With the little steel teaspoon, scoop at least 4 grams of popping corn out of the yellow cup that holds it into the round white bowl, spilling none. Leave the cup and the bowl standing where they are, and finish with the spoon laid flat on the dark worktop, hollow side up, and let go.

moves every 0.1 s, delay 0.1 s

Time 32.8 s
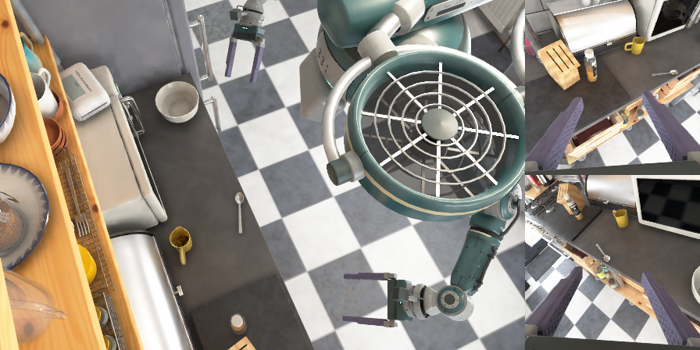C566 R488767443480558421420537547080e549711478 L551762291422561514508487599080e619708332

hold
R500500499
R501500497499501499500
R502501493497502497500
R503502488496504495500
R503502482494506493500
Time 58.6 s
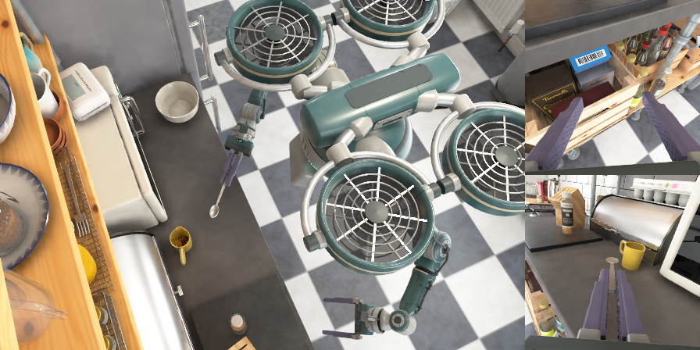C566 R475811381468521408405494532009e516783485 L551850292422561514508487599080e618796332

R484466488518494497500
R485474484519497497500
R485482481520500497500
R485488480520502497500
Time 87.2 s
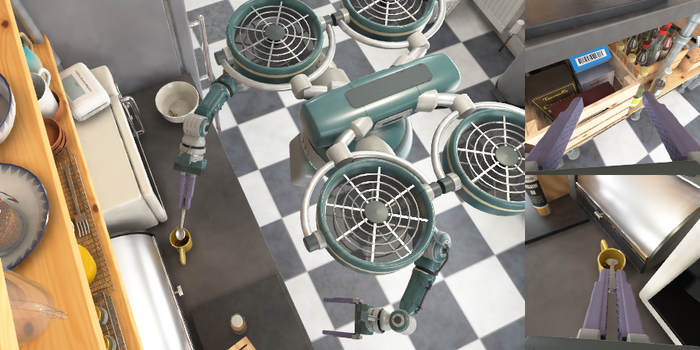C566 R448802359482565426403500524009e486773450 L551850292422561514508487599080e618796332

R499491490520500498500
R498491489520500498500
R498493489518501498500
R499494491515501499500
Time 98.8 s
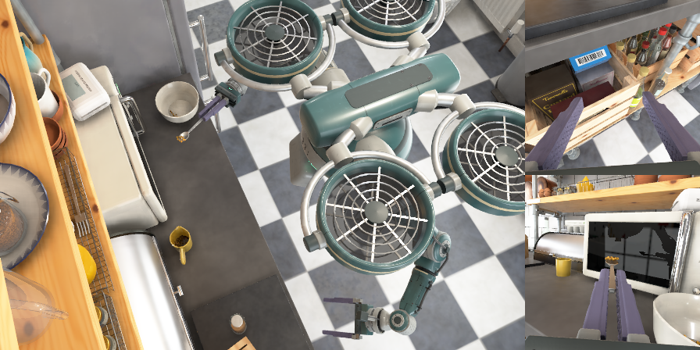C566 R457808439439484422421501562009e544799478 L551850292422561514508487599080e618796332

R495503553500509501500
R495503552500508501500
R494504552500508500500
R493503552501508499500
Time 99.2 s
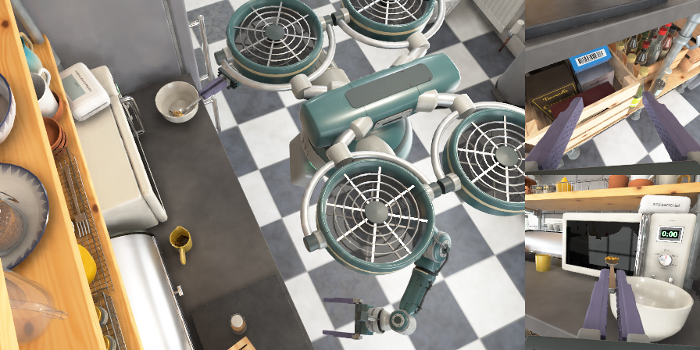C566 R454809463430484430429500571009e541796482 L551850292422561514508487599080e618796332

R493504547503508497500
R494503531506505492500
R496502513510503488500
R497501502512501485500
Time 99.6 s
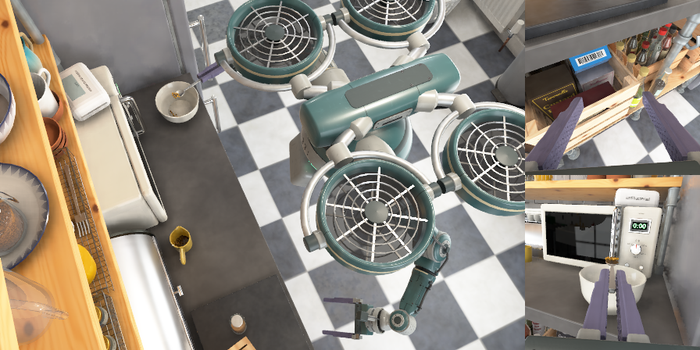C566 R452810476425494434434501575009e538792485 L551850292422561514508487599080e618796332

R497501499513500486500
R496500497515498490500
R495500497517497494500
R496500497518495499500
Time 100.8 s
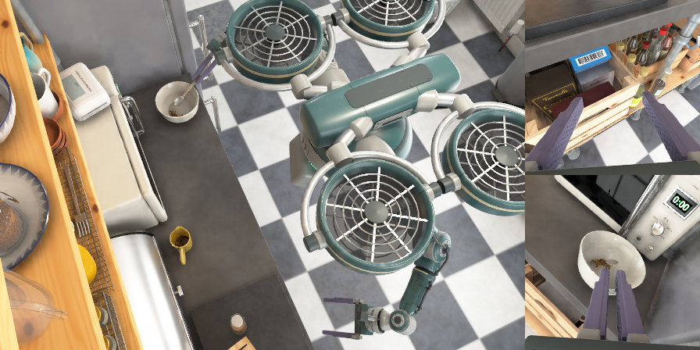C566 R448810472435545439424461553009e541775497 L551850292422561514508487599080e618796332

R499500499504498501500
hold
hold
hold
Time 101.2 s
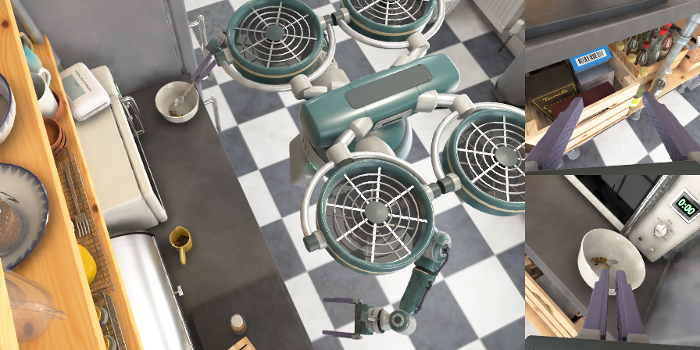C566 R448810472436547440424458549009e541775497 L551850292422561514508487599080e619796332

R500499499498501499500
R500497499496501498500
R500493499492502497500
R500489498488503497500
R501486497485504496500
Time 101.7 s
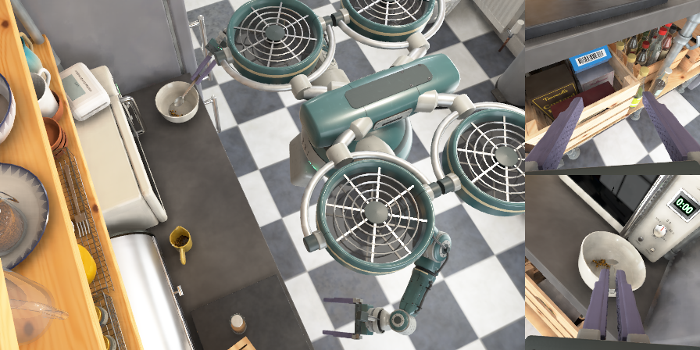C566 R448809471436546438423463552009e540775497 L551850292422561514508487599080e619796332

R501485496482505495500
R501485495481505494500
R501485493482504494500
R502488483482502495500
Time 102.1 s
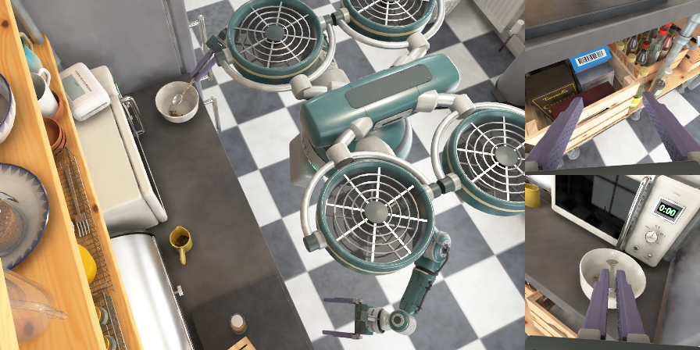C566 R448803470434535433425482564009e541776496 L551850292422561514508487599080e619796332

R502491472483499497500
R502497460486495500500
R502502453491493502500
R501505449494491504500
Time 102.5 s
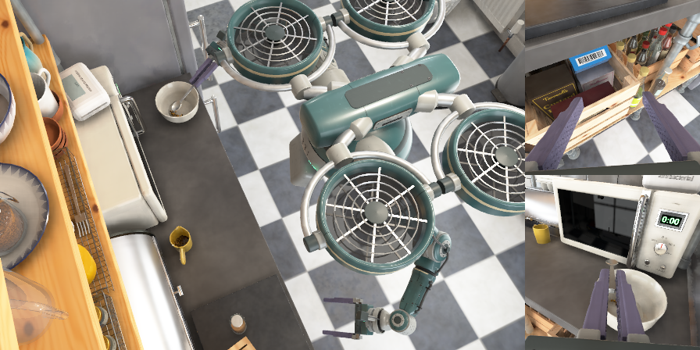C566 R449800460437522426424500565009e541780494 L551850292422561514508487599080e619796332

R501506449495490504500
R500505448495490504500
R500505448496491503500
R500503447499491502500
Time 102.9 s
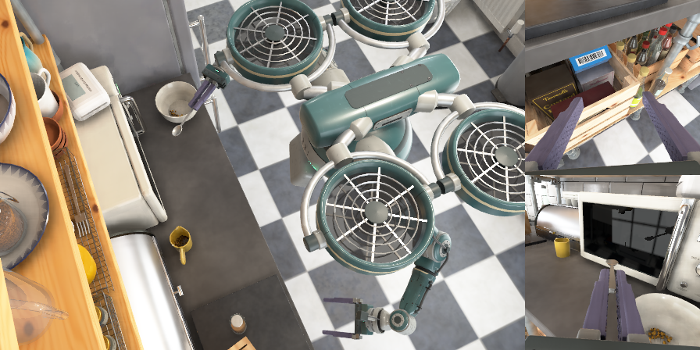C566 R450802439446512417416502555009e537786490 L551850292422561514507487599080e619796332

R500501447501491501500
R499498446503491500500
R499496445505491499500
R499494444508491498500
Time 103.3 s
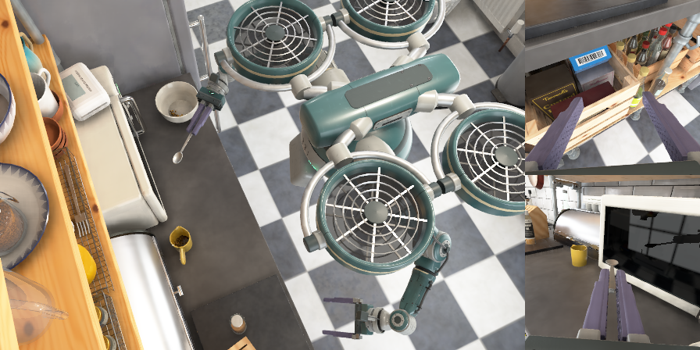C566 R450802417457511411410501544009e528789486 L551850292422561514507487599080e619796332

R499492444510492497500
R499490446511493496500e456478489
R499489448512493496500e458487479
R498489449515493495500e459494468
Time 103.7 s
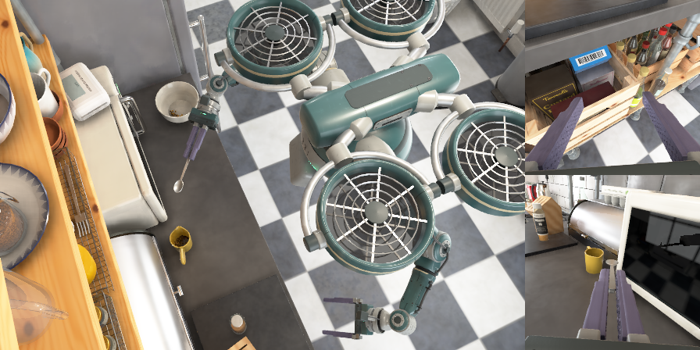C566 R450799394468524408405500533009e512782483 L551850292422561514508487599080e618796332

R498489450517495495500e458494460
R497489456519497495500e460489456
R497491464520498496500
R497493471521499497500
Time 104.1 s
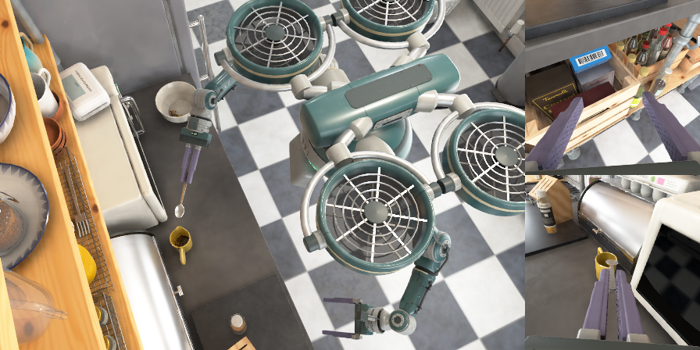C566 R450795374478545413403500525009e496779469 L551850292422561514507487599080e618796332

R497494477520501497500
R497496480520501497500
R498497481520501497500
R498498480520501497500
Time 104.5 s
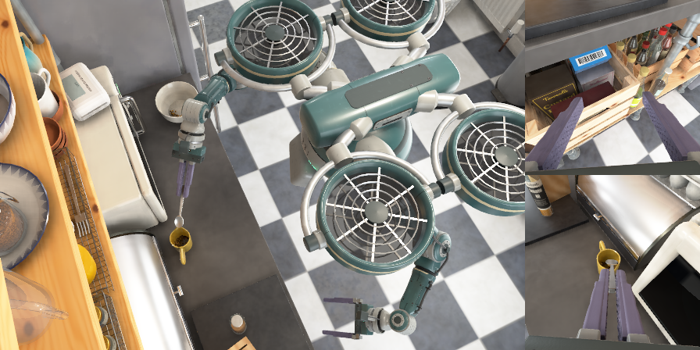C566 R449792363481569430403498524009e486771451 L551850292422561514507487599080e618796332

R498498480520501497500
R499499480518501498500
R499500482515501499500
R499501487511501499500
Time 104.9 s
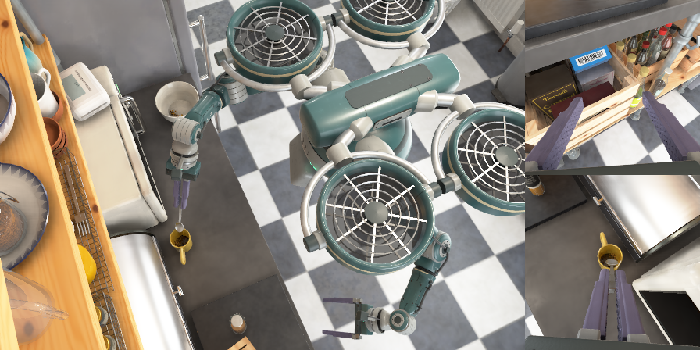C566 R448792354484587454403495524009e484757425 L551850292422561514507487599080e618796332

R499501492507500499500
hold
R499500499501500500500
hold
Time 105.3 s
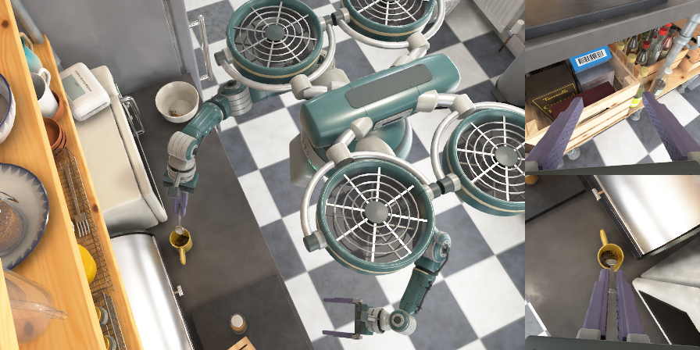C566 R448792351485591462403493523009e486753419 L551850292422561514508487599080e618796332

hold
hold
R502502499501501501500
R503504497502502503500
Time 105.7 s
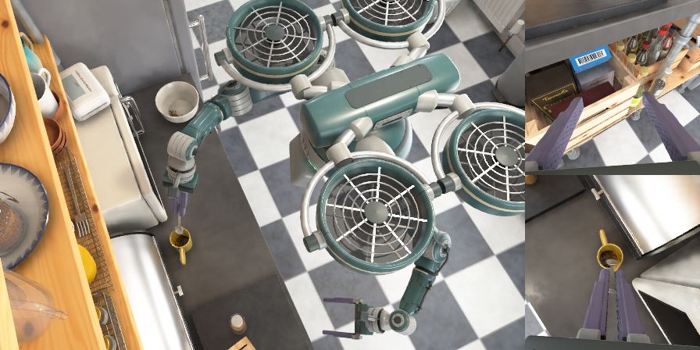C566 R448792351485591462403493524009e486753419 L551850292422561514508487599080e618796332

R506507494504504505500
R507511492506506508500
R509516491508508510500
R510519490509509511500
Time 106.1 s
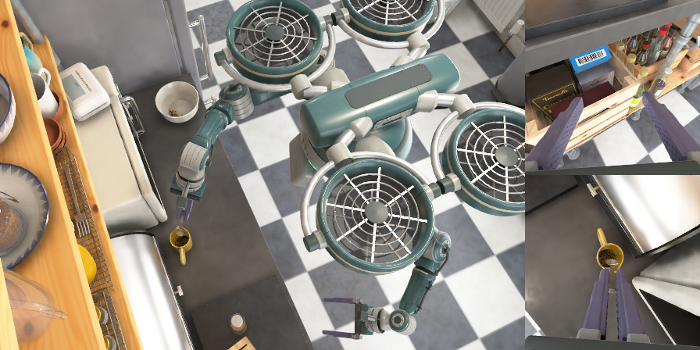C566 R451796348472592472407481530009e487755416 L551850292422561514508487599080e618796332

R508520491509510508500
R504519492507510505500
R498516496505510501500
R496513498503509497500
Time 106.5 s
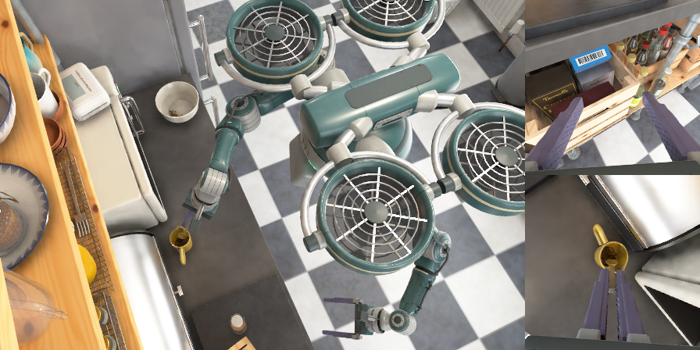C566 R453804345462591485413470539009e492756408 L551850292422561514508487599080e618796332

R495510500502507496500
R496509500500504497500
R497508501499502499500
R499506502497500500500
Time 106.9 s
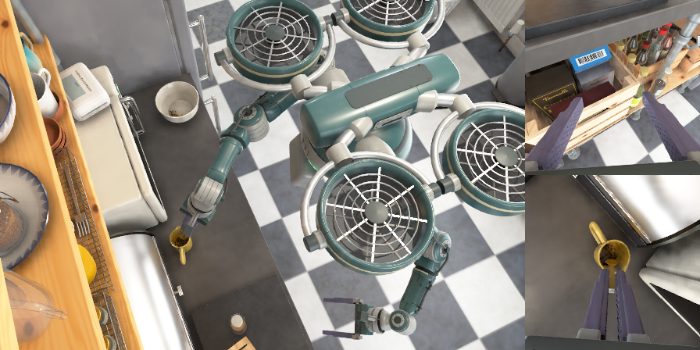C566 R451808345465593489415474546009e497756401 L551850292422561514508487599080e618796332

R499503503494499502500
R499502504491498502500
R499503505489497502500
R499503506487497501500
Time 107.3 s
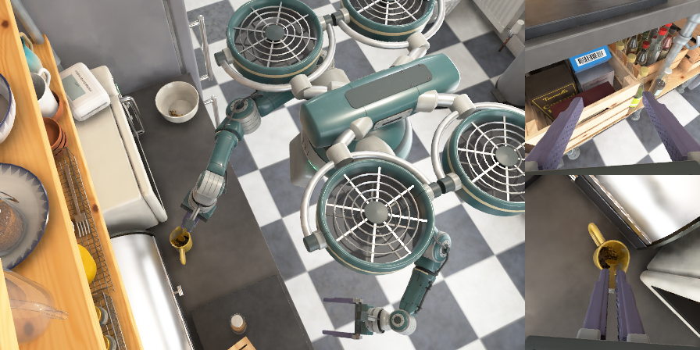C566 R450809347463591480415476547009e492759409 L551850292422561514508487599080e618796332

R498503506486497500500
R497502505485497498500
R496502504485496496500
R494502504486496494500
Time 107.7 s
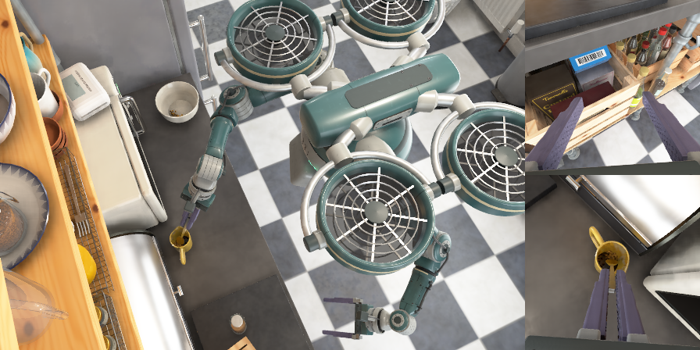C566 R449810349466585459412488547009e486767426 L551850292422561514508487599080e618796332

R493503504488496492500
R493503503489496491500
R495502503491497493500
R496501502494498496500
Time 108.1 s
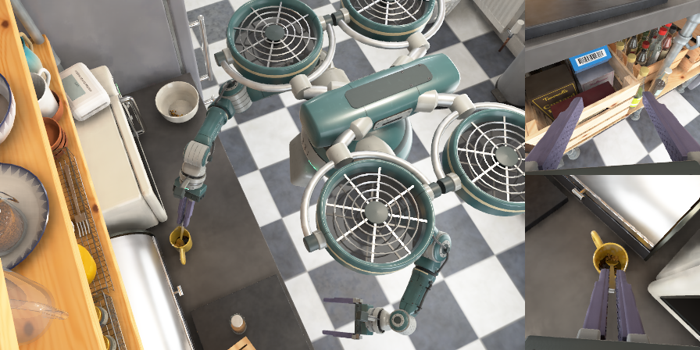C566 R447811350478580445410505543009e485770433 L551850292422561514508487599080e618796332

R499500501496499498500
R500499502496500500500
R501497503495500502500
R501497504494499503500
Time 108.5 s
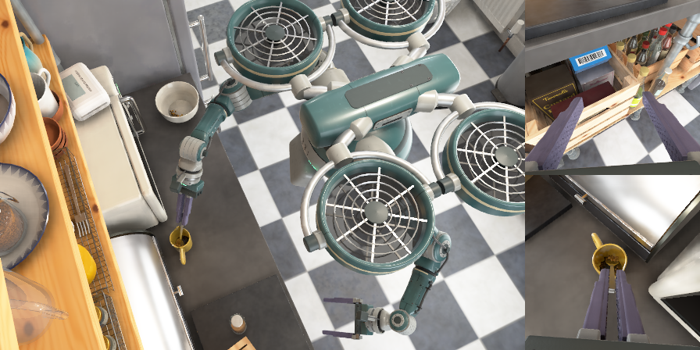C566 R446811351479577440409508542009e485772435 L551850292422561514508487599080e618796332

R502497506492497504500
R502497508490495505500
R502498508489495506500
R501499507489494506500
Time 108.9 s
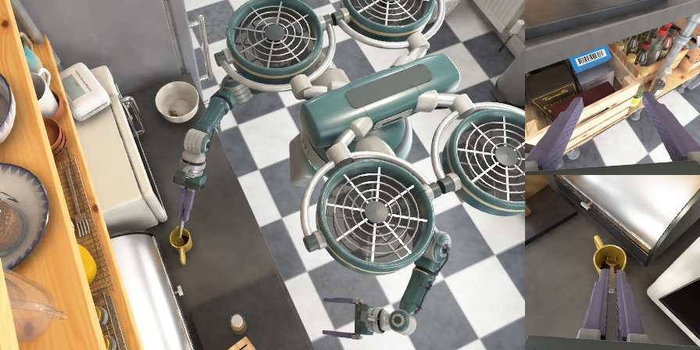C566 R447810354478569431407507536009e486775443 L551850292422561514508487599080e618796332

R501500506489494506500
R501500506489495505500
R501501506490495505500
R500502505490495505500
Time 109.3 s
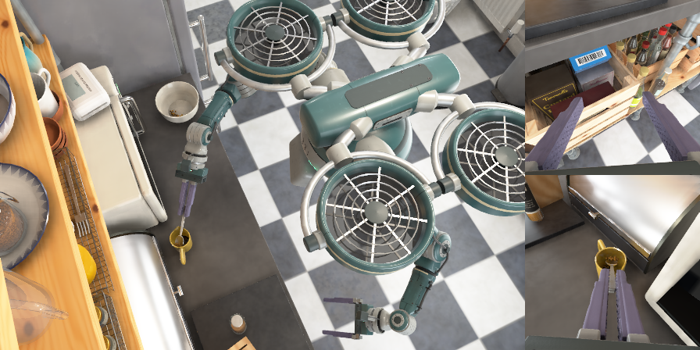C566 R448810357479554418404504527009e490781452 L551850292422561514508487599080e618796332

R500503505490496504500
R500503505490497504500
R501503505490497504500
R501503504491497504500
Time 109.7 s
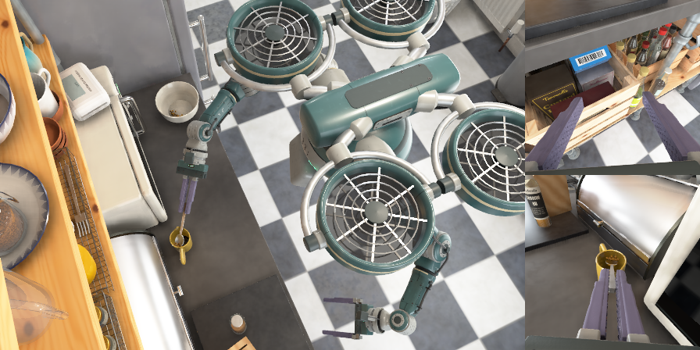C566 R448811359481541411402502522009e494785456 L551850292422561514508487599080e618796332

R501503503491497503500
R500503502492498503500
R500503502493499502500
R500502502495499502500
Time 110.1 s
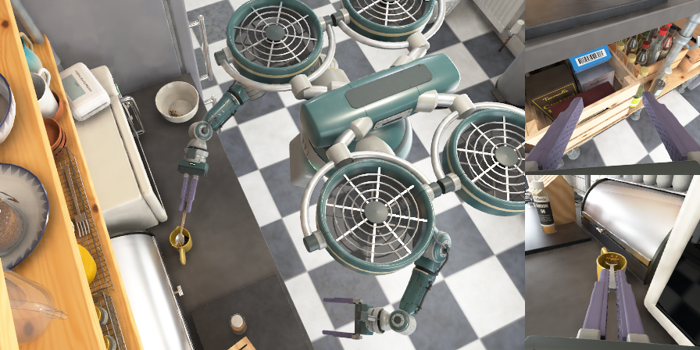C566 R448812360482531407402501519009e497789455 L551850292422561514508487599080e618796332

hold
hold
hold
hold
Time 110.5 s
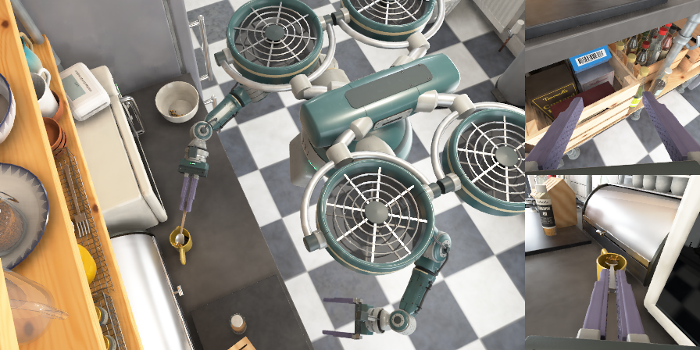C566 R448813360482527405402500518009e499791455 L551850292422561514508487599080e618796332

hold
hold
hold
R500501500498500500500
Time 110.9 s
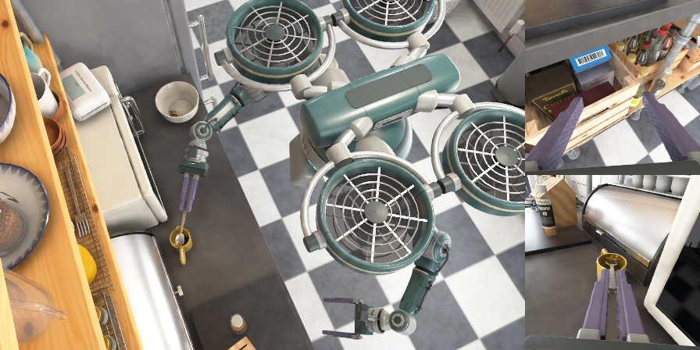C566 R448813360482527405402500518009e499791455 L551850292422561514508487599080e618796332

R500502501496500501500
R501503501494500501500
R501503501494500501500
R501501502
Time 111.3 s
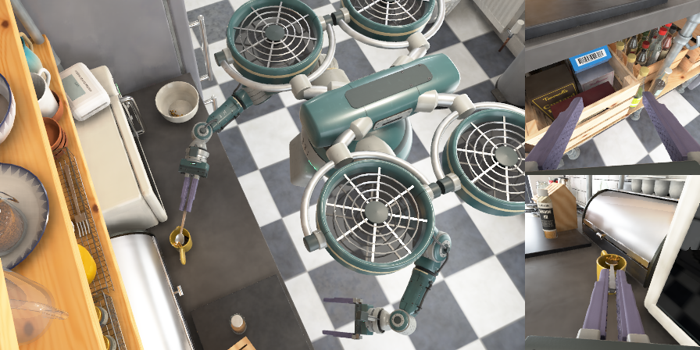C566 R448813361482522404402500518009e501794454 L551850292422561514508487599080e618796332

R501499504
R501500505498500501500
R501502505495500501500
R501504505489500502500
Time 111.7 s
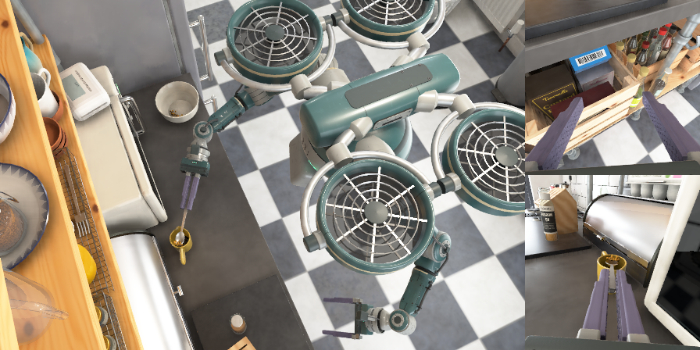C566 R448814362482518403402500518009e502795454 L551850292422561514508487599080e618796332

R501506506485500503500
R501507506484500503500
R501505505485500503500
R501499504489500502500
